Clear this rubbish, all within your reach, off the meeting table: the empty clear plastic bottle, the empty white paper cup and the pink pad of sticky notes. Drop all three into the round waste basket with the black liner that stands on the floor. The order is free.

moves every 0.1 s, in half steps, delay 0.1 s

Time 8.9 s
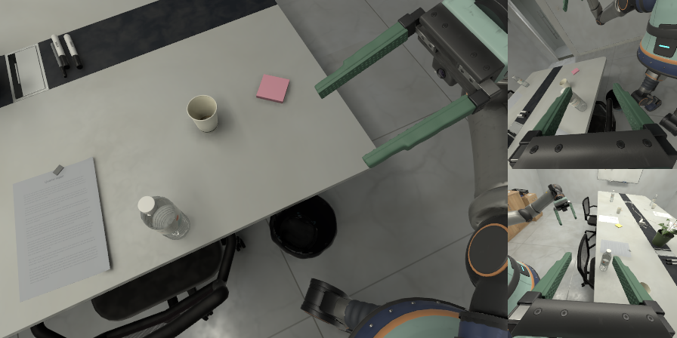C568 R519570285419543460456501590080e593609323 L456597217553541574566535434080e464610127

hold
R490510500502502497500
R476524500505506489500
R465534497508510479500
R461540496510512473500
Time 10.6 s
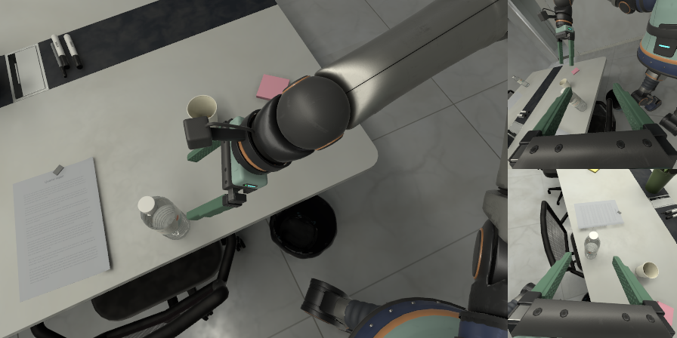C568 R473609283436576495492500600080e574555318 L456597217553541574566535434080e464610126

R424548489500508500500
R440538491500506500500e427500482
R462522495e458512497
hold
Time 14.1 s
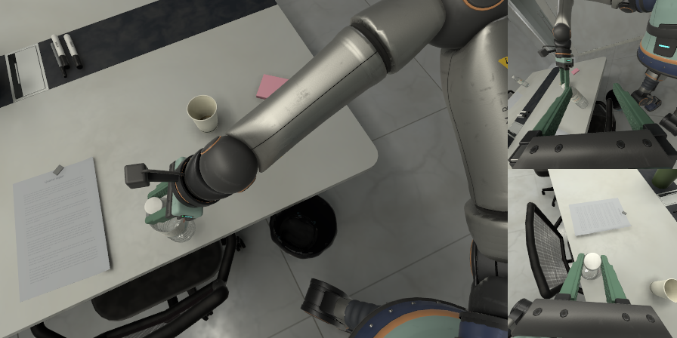C568 R453627279435576496495501600031e550555314 L456597217553541574566535434080e464610127

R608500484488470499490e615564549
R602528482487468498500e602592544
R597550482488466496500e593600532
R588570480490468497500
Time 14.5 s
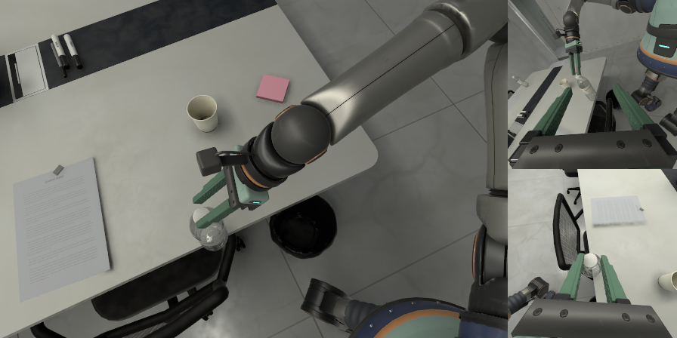C568 R475626276438575476475510596031e574567324 L456597217553541574566535434080e464610126

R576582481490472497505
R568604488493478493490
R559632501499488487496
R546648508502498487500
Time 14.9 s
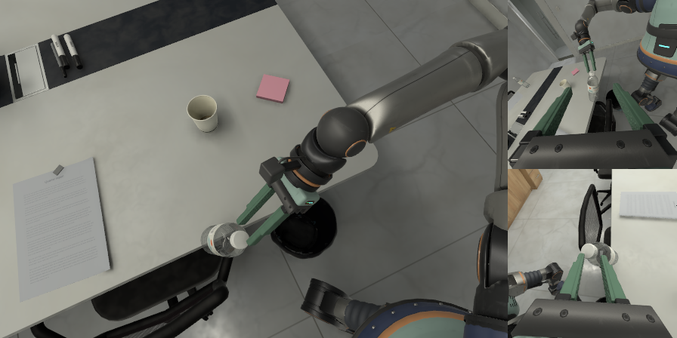C568 R494636269444569454453519586028e591589325 L458597216552541575566536434080e464610126

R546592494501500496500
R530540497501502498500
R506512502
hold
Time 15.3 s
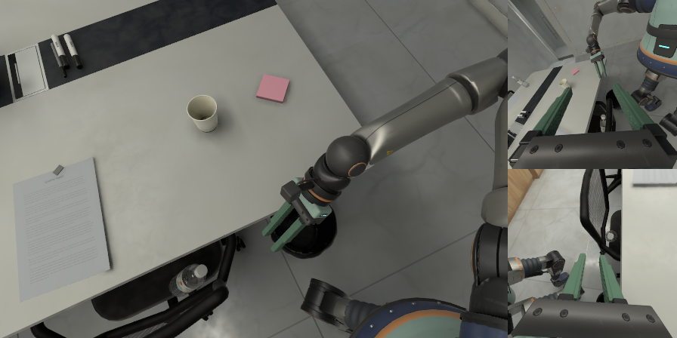C568 R502658269448571453454522586026e597597324 L457597217553541574566535434080e464610127

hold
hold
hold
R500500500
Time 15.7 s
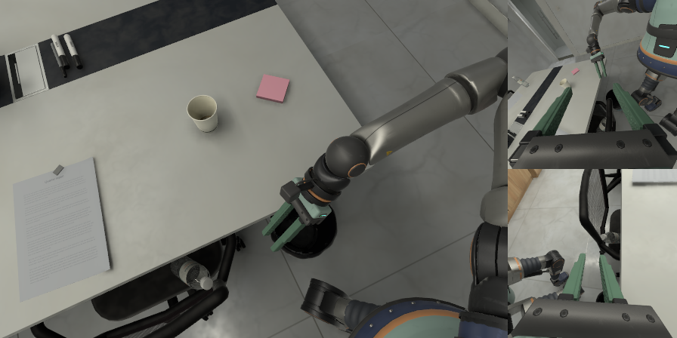C568 R502658269448572453454522586026e596596324 L456597217553541574566535434080e464610127

hold
R500500500500500500540
R504506498499496504540
R508514496501492513540
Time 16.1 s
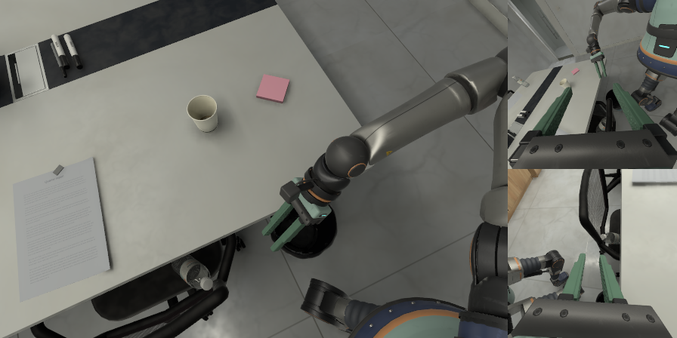C568 R502658269448572454454522586030e596596324 L456597217553541574566535434080e464610127

R512522494502488521540
R515530489504484528532e551558470
R516534485507484532500
R515536483508486533500
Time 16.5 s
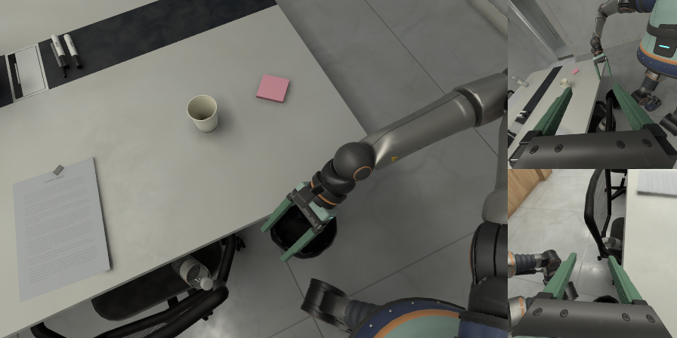C568 R504663268442564450444514582065e604604320 L456597217553541574566535434080e464610127

R515538483511488533500
R510536483514490532500
R507532483515492531500
R502524487512494524500
